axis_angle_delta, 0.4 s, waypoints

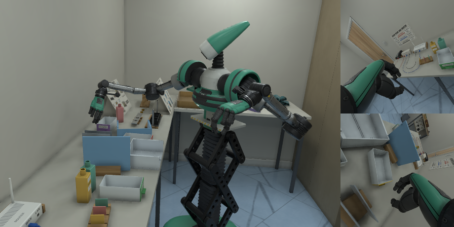R 566 -424 189, 30 -24 -92, 32 94 -14, 22, tips 15 28 124, 24 66 125, 7 65 125, -10 40 66, -21 39 60. L 379 428 373, 34 -2 -94, -94 9 -34, 26, tips 15 -26 125, 23 -67 125, 7 -67 125, -10 -41 66, -22 -39 59. Base. Camera 1077 1110 719, -54 -79 -29, -83 56 4

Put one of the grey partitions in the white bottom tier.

right position: -2.0 -5.1 -5.6; rotation: 0.55 -0.03 -0.84 17.6; gripper: 2.2; thumb: 0.0 0.0 0.0; index: 0.0 0.0 0.0; middle: 0.0 0.0 0.0; little: 0.0 0.0 0.0
left position: 0.0 0.0 0.0; gripper: 2.6; thumb: 0.0 0.0 0.0; index: 0.0 0.1 0.0; middle: 0.0 0.0 0.0; ring: 0.0 0.0 0.0; little: 0.0 0.0 0.0
base: 0.0 0.0 0.0
